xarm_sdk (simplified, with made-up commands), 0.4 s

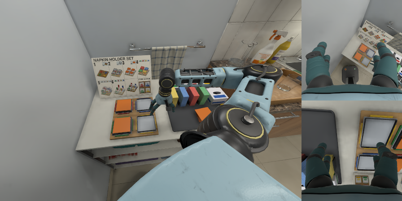R 329 -333 124, 1 1 -100, 52 85 1, 112, tips 19 -66 131, 19 65 131, -19 66 131, -19 -65 131. L 445 30 709, 64 -7 -77, -4 -100 6, 112, tips 19 66 131, 19 -66 131, -19 -66 131, -19 66 131. Base. Head -41 49. Camera 111 -54 601, 49 -43 -75, -66 -75 0
right.set_servo_cartesian([329.3, -332.6, 124.0, 179.3, 0.5, 148.5])
right.set_gripper_position(850)
right.move_thumb(18.6, -65.8, 130.7)
right.move_index(18.6, 65.4, 131.2)
right.move_middle(-18.6, 65.6, 131.0)
right.move_ring(-18.6, -65.5, 131.4)
left.set_servo_cartesian([444.9, 29.5, 708.9, 175.7, -39.5, 0.6])
left.set_gripper_position(850)
left.move_thumb(18.6, 66.1, 131.0)
left.move_index(18.6, -66.1, 131.0)
left.move_middle(-18.6, -66.1, 131.0)
left.move_ring(-18.6, 66.1, 131.0)
base.move(0.0, 0.0, 0.0)
head.move(-41.3, 48.7)

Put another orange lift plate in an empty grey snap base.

right.set_servo_cartesian([265.5, -425.3, 129.8, 179.8, 0.3, 149.4])
right.move_index(18.6, 64.8, 131.3)
right.move_middle(-18.6, 65.5, 131.1)
right.move_ring(-18.6, -64.9, 131.6)
left.set_servo_cartesian([444.8, 29.8, 708.9, 175.7, -39.6, 0.7])
base.move(0.2, 0.1, 0.0)
